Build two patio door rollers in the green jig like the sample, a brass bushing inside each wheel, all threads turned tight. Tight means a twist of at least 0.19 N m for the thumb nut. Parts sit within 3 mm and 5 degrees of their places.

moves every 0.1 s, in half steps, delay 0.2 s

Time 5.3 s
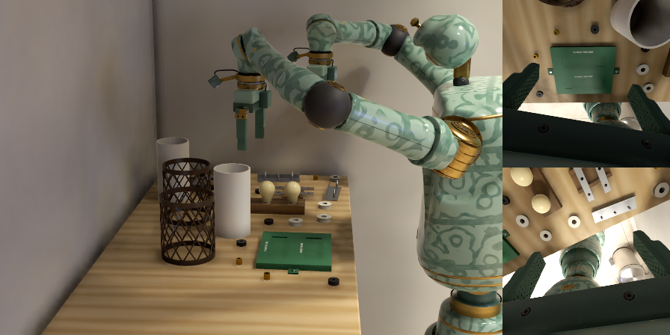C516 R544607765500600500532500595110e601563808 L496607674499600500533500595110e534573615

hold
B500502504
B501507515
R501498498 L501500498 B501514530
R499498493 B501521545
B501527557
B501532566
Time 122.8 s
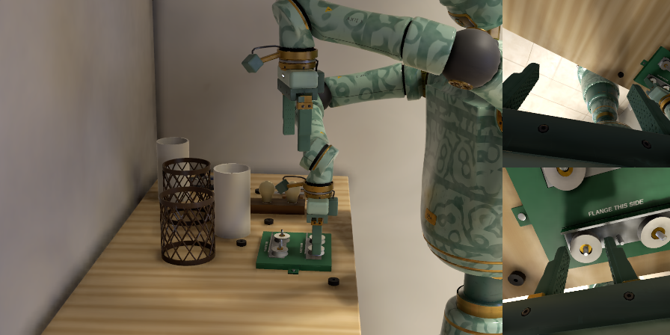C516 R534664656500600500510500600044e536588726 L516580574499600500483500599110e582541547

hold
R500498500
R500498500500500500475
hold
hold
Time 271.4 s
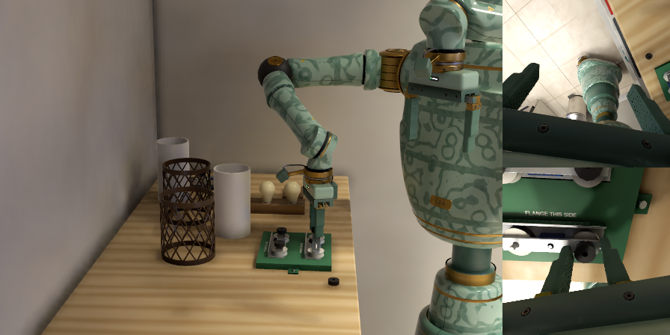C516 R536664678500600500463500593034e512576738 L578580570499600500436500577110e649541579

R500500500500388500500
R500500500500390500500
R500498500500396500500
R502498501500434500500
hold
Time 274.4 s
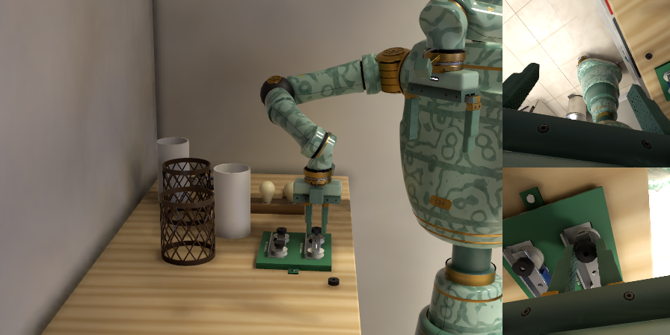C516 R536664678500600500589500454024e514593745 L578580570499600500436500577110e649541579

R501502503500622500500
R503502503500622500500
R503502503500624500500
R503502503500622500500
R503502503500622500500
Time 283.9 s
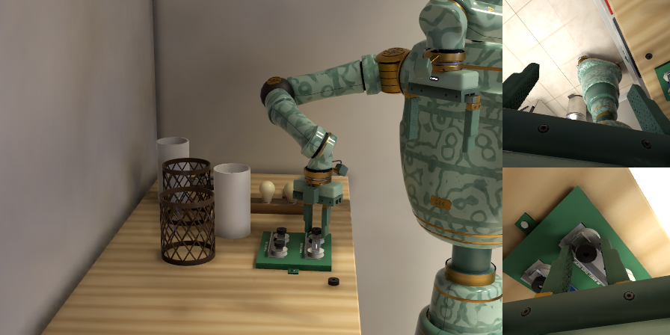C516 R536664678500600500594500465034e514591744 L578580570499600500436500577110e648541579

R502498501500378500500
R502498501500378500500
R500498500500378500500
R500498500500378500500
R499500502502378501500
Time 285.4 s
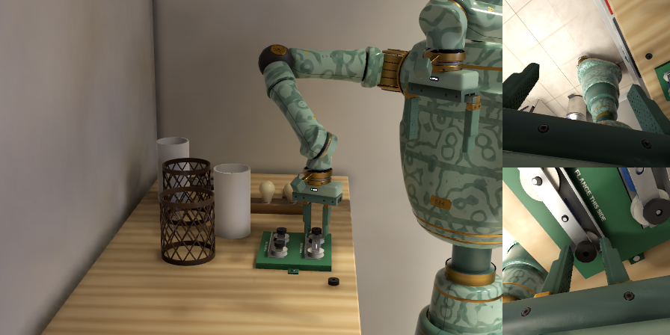C516 R536664678500600500403500522034e513568733 L578580570499600500436500577110e649541579

hold
hold
R500500500500550500484
R500500500500598500500
R500500500500620500500
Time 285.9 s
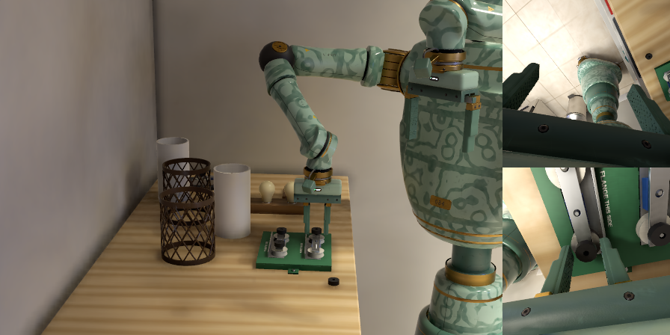C516 R536664678500600500405500532023e513568733 L578580570499600500436500577110e649541579

R500500500500622500500
R500500500500622500500
R499502502500624500495
R499502502500622500500
R499502502500622500500
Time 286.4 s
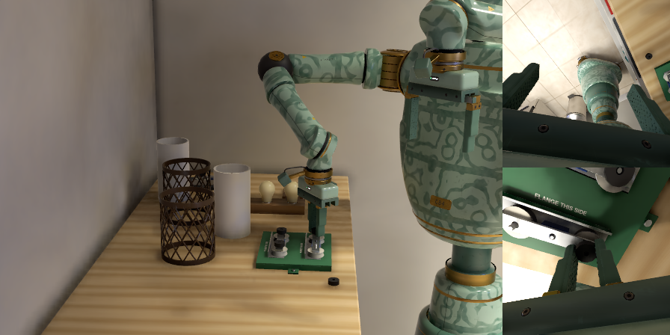C516 R536664678500600500485500599023e512575737 L578580570499600500436500577110e649541579

R499502502500622500500
R499502502500624500500
R499502502500622500500
R501502503500622500500
R501502503500622500500
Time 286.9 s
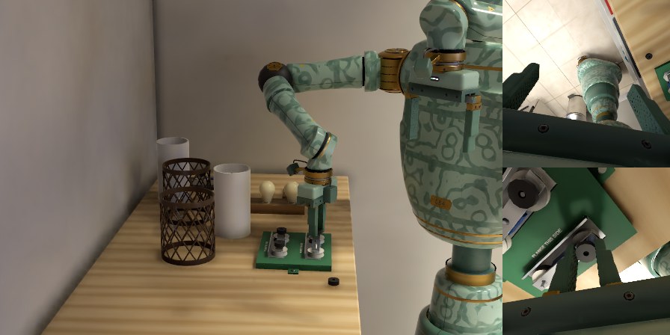C516 R536664678500600500574500567023e512583741 L578580569499600500436500577110e649541579

R501502503500622500500
R501502503500622500500
R501502503500622500500
R501502503500622500500
R501502503500624500500
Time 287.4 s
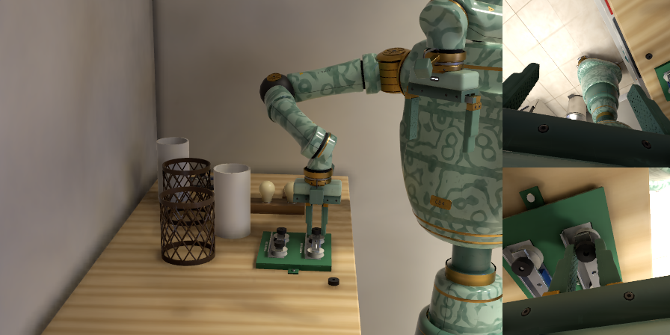C516 R536664678500600500589500454023e514591744 L578580569499600500436500577110e649541579

R501502503500622500500
R501502503500622500500e508524506
R501502503500622500500
R501502503500622500500
R501502503500622500500
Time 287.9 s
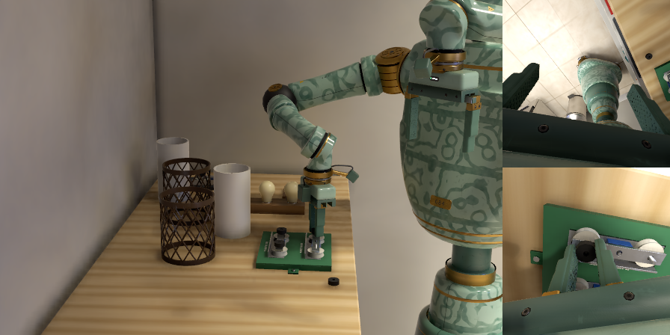C516 R536664678500600500499500400023e516598747 L578580569499600500436500577110e649541579

R501502503500622500500
R502502501500622500500
R502502501500622500500
R502502501500622500500
R502502501500614500500
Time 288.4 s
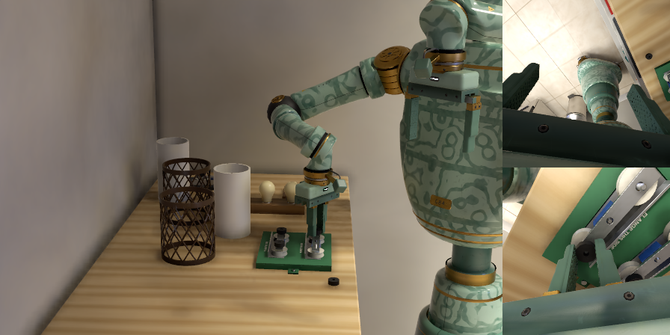C516 R536664678500600500410500455023e519607748 L578580570499600500436500577110e649541579

R501502503500572500500
R501502503500520500511
R502502501500456500500
R502500501500406500500
R500496500500382500500
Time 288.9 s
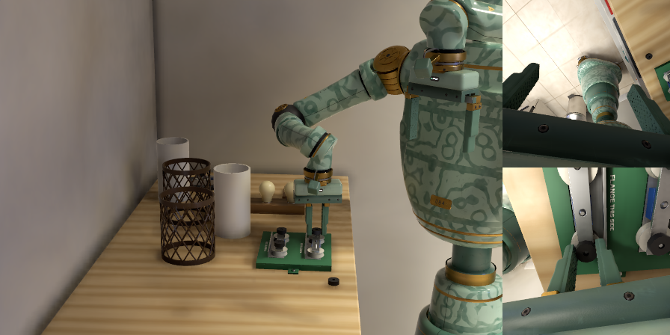C516 R536664678500600500403500475034e521610749 L578580570499600500436500577110e649541579

R500496500500378500500
R500498500500378500500
R500498500500378500500
R500498500500378500500
R500498500500378500500
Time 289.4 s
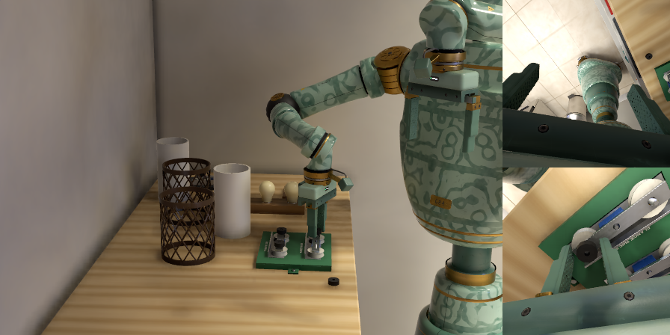C516 R536664678500600500467500405034e517602747 L578580570499600500436500577110e649541579

R502498501500378500500
R502498501500378500500
R500500500500378500500
R500500500500378500500
R500498500501378498500e490464487
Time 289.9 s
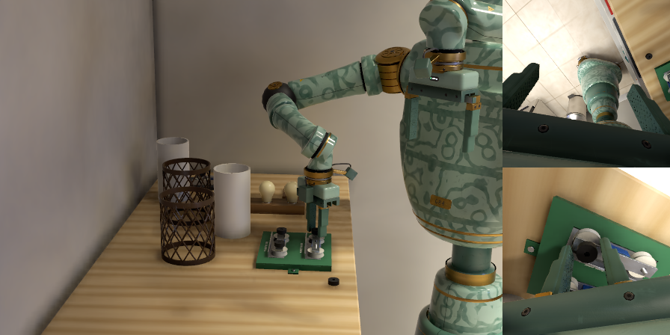C516 R536664678500600500570500428034e515594745 L578580570499600500436500577110e649541579

R502498501501378498500
R500498500500378500500
R500498500500378500500
R502498501500378500500
R502498501500378500500
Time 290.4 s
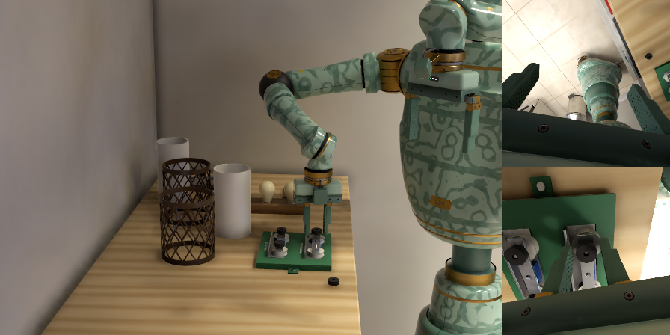C516 R536664678500600500596500529034e513586742 L578580570499600500436500577110e649541579

R500500500501378498500
R500500500501378498500
R500498500500378500500
R502498501500378500500
R502498501500378500500
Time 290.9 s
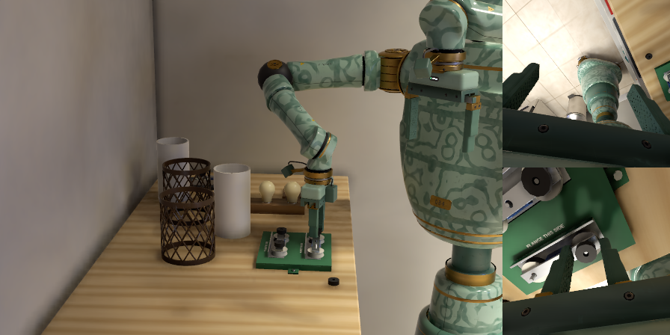C516 R536664678500600500517500599034e512579739 L578580570499600500436500577110e648541579

R500500500500378500500
R500498500500378500500
R500498500500380500500
R502498501502378501500
R501500503502386501500
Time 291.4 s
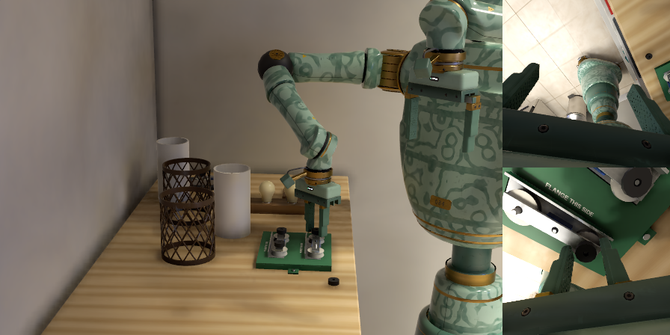C516 R536664678500600499420500560034e512571735 L578580570499600500436500577110e648541579

R500500500500426500500
R500500500500472500500
hold
hold
R502498501500550500484
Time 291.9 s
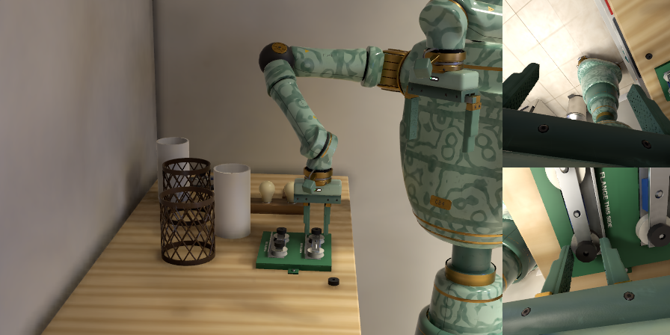C516 R536664678500600500400500510034e513568732 L578580570499600500436500577110e649541579

R502500501500598500500
R501500503500620500500
R499502502500622500500
R499502502500622500500
R499502502500622500500e499526517
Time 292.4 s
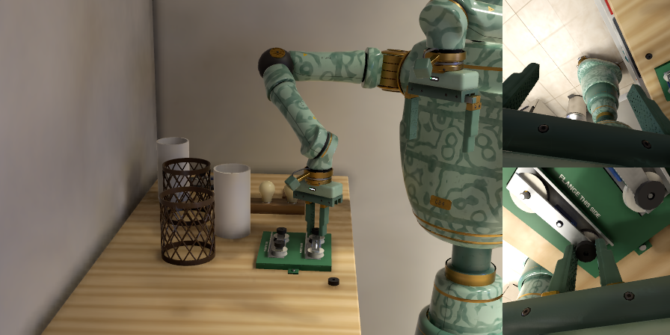C516 R536664678500600500435500576024e512573736 L578580570499600500436500577110e649541579

R501502503500624500500
R501502503500624500500
R501502503500622500500
R502502501500622500500
R502502501500624500500
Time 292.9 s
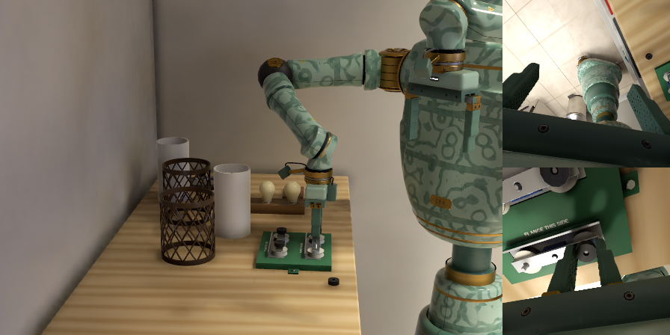C516 R536664678500600500538500592024e512580740 L578580569499600500436500577110e649541579

R502502501500622500500
R501502503500622500500
R501502503500622500500
R501502503500622500500e505526509
R501502503500622500500
